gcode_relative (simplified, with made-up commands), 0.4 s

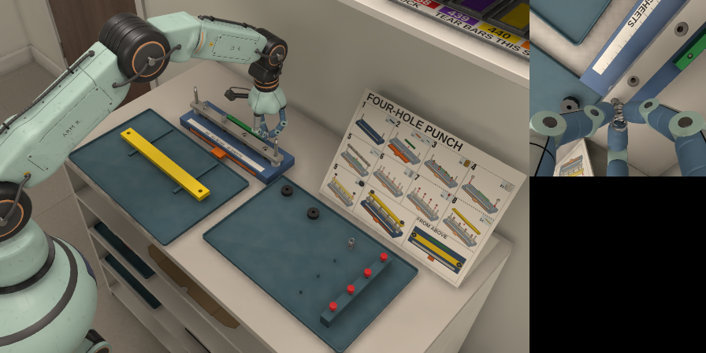R 645 -52 139, 0 -1 -100, 99 17 -1, 8, tips 0 -12 146, 11 7 146, -10 6 146. Base. Camera -131 -816 1125, 49 48 -73, 70 -71 0

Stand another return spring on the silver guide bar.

G91 G1 X9.2 Y14.8 Z-27.8 A0.1 B-0.3 C0.7 S0.0
